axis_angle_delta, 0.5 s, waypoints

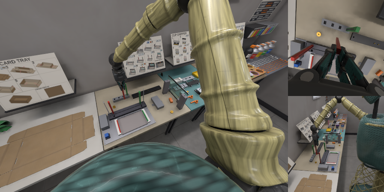R 727 51 229, 0 0 -100, 24 -97 0, 11. Base. Head -11 48. Camera 127 -15 761, 66 -13 -74, -19 -98 0

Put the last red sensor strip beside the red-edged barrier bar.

position: -12.0 4.9 -0.1; rotation: -0.76 0.34 0.56 0.6; gripper: 0.0
base: 0.0 0.0 0.0
